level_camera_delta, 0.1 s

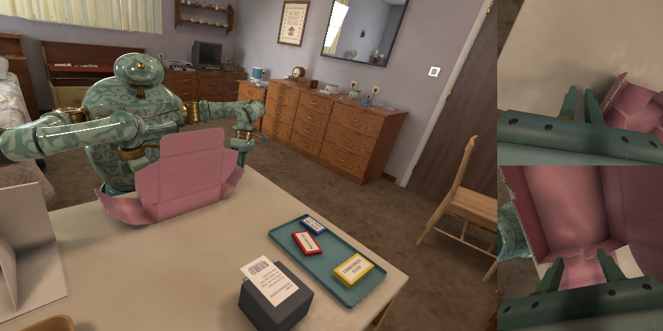R -269 469 687, 14 99 7, 64 -4 -77, 59. L 27 481 925, 0 97 -26, -53 -22 -82, 15. Base. Camera 550, 6 45 89, 99 -13 0

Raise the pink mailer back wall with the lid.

R501506499501500501501 L500500499 B500500500
